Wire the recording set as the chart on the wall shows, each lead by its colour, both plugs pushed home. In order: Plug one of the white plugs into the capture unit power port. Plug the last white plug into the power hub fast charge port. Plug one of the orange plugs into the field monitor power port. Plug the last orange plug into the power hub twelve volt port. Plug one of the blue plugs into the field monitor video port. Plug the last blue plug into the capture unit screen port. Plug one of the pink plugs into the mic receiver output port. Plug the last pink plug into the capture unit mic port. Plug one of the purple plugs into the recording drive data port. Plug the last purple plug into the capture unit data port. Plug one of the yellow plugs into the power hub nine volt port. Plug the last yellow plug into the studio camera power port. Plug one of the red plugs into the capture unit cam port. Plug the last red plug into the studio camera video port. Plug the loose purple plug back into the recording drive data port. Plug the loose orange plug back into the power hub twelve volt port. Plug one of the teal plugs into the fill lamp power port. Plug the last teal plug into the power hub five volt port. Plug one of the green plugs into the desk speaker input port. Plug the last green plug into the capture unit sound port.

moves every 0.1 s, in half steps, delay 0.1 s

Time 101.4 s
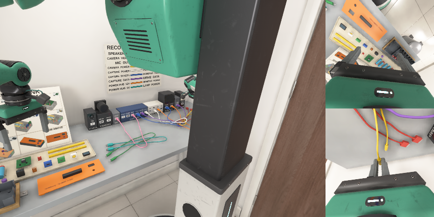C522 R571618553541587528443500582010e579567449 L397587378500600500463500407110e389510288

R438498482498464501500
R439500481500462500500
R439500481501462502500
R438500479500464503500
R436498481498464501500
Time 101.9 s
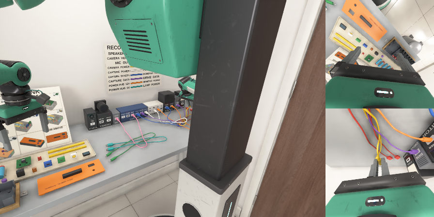C522 R554617548529586541418500557010e583567443 L397587378500600500463500407110e389510288

R438500482500464500500e517494499
R439500481500464500500
R438498479500462500500
R438498479500462503500
R438500479500462503500
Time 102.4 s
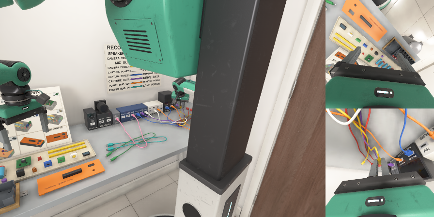C522 R536617543513586549403501525010e586565442 L397587378500600500463500407110e389510288

R437500478500462500500
R437498478500464500500
R436498481498464501500
R438498479498462501500
R438498479501464502500e508492528
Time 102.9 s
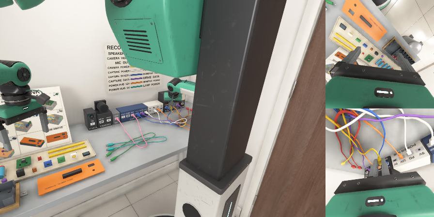C522 R518617537495587550401500490011e589564445 L397587378500600500463500407110e389510288

R438498479501464502500
R438500479498462501500
R438506482498462501500
R440512488498464501500
R446524499498470501500
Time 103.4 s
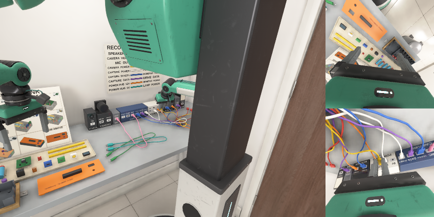C522 R501617531478586545410500456011e589562453 L397587378500600500463500407110e389510288

R457536511501480502500
R472536516501490502500
R483528514498496501500
R494514508
hold
